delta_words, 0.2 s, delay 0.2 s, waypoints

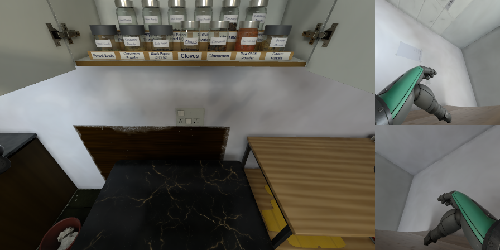R 592 118 305, -14 -94 32, 92 0 40, 96, tips 15 -11 124, 21 105 124, 3 104 125, -13 105 122, -28 101 104. L -581 118 326, 14 -94 31, 90 -1 -43, 96, tips 15 14 122, 21 -108 123, 4 -109 124, -12 -108 121, -28 -104 102. Base. Head 0 36. Camera 1530, 0 58 81, 100 0 0

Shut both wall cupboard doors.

R left 104 down 1 near 4 ccw 1t500498499i500500500m500499500r500499500l499502499 L right 104 down 1 near 6 tipaway 0t499501499i500500500m500500501r500500500l500498498 B500501500
